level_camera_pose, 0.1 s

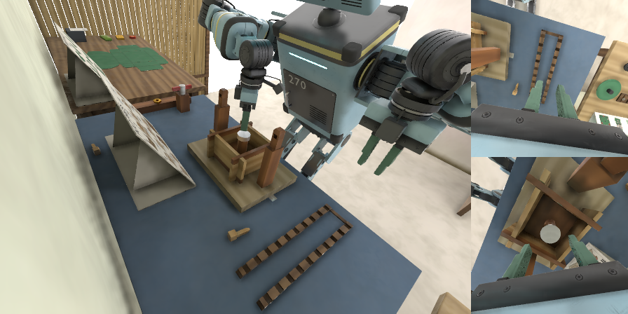R 74 368 619, 0 100 0, -12 0 -99, 70. L 317 270 332, 1 100 -1, 61 -1 -79, 26. Base. Camera 567, 7 65 76, 99 -11 0
R518592405500600500488500401070 L579567333501600499561499421026 B500500500

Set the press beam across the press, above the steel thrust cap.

R514580409500600500495500400070
